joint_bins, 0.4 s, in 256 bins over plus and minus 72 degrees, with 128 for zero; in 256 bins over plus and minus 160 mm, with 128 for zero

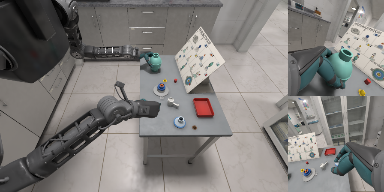R joints 48 54 -57 115 54 -43 75, 550 -89 250, 1 70 -72, 100 -2 0, 10, tips 15 29 125, 15 64 125, 7 44 74, -10 40 66. L joints -21 12 13 114 -12 -37 98, 498 420 75, 78 -25 -58, -31 -95 -1, 87, tips 15 4 124, 21 -99 125, 4 -97 125, -12 -94 122. Torso joints 364. Base. Camera 587 -448 748, -12 61 -78, 98 20 0

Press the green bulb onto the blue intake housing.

128 128 128 128 128 128 128 26 128 128 128 128 128 128 128 128 128 128 128 128 129 127 127 134 128 121 126 183 129 112 127 128 138 128 128 136 128 128 129 128 128 128 128 128
